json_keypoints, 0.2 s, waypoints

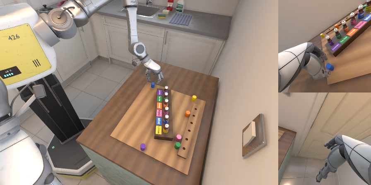R 660 -26 327, 0 0 -100, 100 0 0, 104, tips 9 -10 133, 25 112 135, 7 113 135, -11 113 131. L 365 589 63, 0 0 -100, -84 -55 0, 37, tips 14 -24 134, 25 -78 135, 7 -78 135, -11 -43 72. Base. Camera 843 67 699, -52 44 -73, 64 77 0
{"right": {"points": [660.5, -26.3, 446.8, 598.4, -26.5, 327.0, 722.1, -26.5, 326.7], "thumb": [8.8, -10.0, 133.1], "index": [24.9, 112.2, 134.9], "middle": [6.5, 112.7, 135.3], "ring": [-11.4, 113.1, 131.3]}, "left": {"points": [364.2, 589.3, 182.8, 340.7, 573.6, 62.7, 388.6, 605.1, 62.9], "thumb": [14.2, -24.0, 134.0], "index": [25.3, -77.5, 135.3], "middle": [6.6, -77.6, 135.1], "ring": [-10.7, -43.5, 71.5]}, "base": [0.0, 0.0, 0.000]}

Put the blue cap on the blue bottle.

{"right": {"points": [660.8, -26.1, 446.7, 598.6, -26.4, 326.9, 722.3, -26.4, 326.5]}, "left": {"points": [365.5, 589.1, 167.6, 344.8, 576.4, 47.6, 385.2, 602.9, 47.6], "thumb": [15.2, -28.7, 133.9], "index": [25.3, -72.6, 135.3], "middle": [6.6, -73.8, 135.1], "ring": [-10.6, -43.5, 71.2]}, "base": [0.2, 0.1, 0.000]}
